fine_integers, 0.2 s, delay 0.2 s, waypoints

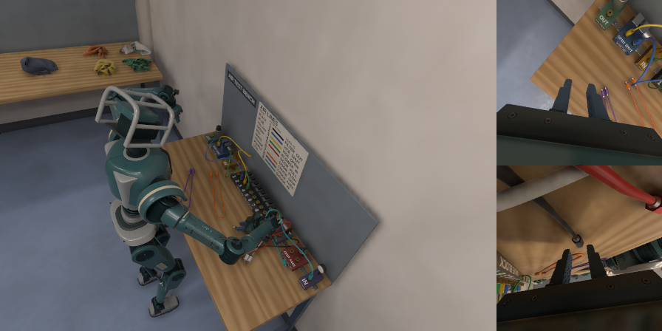R 414 -259 36, -37 60 -71, -86 -52 1, 27. L 333 382 284, 25 14 -96, 47 -88 -1, 27. Base. Camera -140 -937 1344, 44 56 -70, 85 -51 13
41428,-25940,3633,-22658,12867,9477,2673,33288,38229,28429,-29471,-7347,-4238,2675,0,0,0

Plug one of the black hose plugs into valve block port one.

41142,-25529,1146,-22630,12885,9465,2673,33335,38191,28402,-29471,-7347,-4239,2675,0,5,0
